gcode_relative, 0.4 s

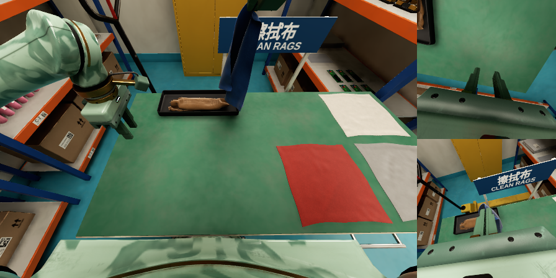R 550 -89 1187, 82 0 -57, 0 -100 0, 2. L 420 222 952, -1 -1 -100, -100 -2 1, 30. Base. Head 0 56. Camera 180 0 1262, 56 0 -83, 0 -100 0

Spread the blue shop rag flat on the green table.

T1 G91 G1 X0.0 Y0.0 Z0.0 A0.0 B0.0 C0.0 S0.0
